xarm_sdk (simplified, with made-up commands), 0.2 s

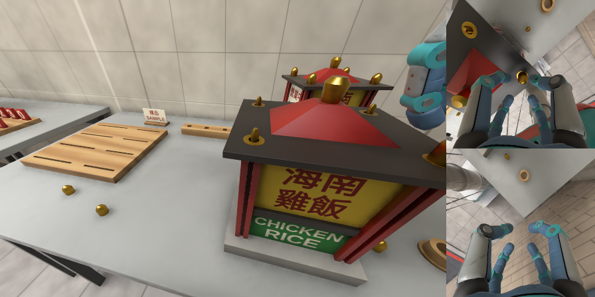R 271 -397 321, 0 0 -100, 8 -100 0, 37, tips 0 -25 123, 25 0 124, 0 25 123, -25 0 123. L 301 -123 266, -3 0 -100, 3 -100 0, 39, tips 0 26 123, 29 0 124, 0 -26 123, -26 0 124. Base. Head 15 35. Camera 162 22 307, 79 21 -57, 26 -97 0
right.set_servo_cartesian([271.3, -397.0, 320.9, -179.9, -0.1, 4.8])
right.set_gripper_position(247)
right.move_thumb(0.0, -25.0, 123.4)
right.move_index(25.4, 0.0, 123.5)
right.move_middle(0.0, 25.0, 123.4)
right.move_ring(-24.9, 0.0, 123.1)
left.set_servo_cartesian([300.7, -123.3, 266.0, -179.9, 1.9, 1.5])
left.set_gripper_position(261)
left.move_thumb(0.0, 26.4, 123.1)
left.move_index(28.7, 0.0, 124.4)
left.move_middle(0.0, -25.7, 123.0)
left.move_ring(-26.3, 0.0, 123.5)
base.move(0.0, 0.0, 0.0)
head.move(15.0, 35.0)

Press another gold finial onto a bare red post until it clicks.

right.set_servo_cartesian([271.2, -396.6, 321.0, -179.9, -0.1, 4.8])
right.set_gripper_position(248)
right.move_thumb(0.0, -25.5, 123.3)
right.move_index(26.0, 0.0, 123.5)
right.move_middle(0.0, 24.7, 123.3)
right.move_ring(-24.6, 0.0, 123.1)
left.set_servo_cartesian([300.9, -90.4, 299.8, -179.8, 1.5, 3.5])
left.set_gripper_position(308)
left.move_thumb(0.0, 29.5, 123.1)
left.move_index(30.4, 0.0, 123.3)
left.move_middle(0.0, -29.7, 123.0)
left.move_ring(-29.3, 0.0, 123.5)
head.move(14.9, 35.0)
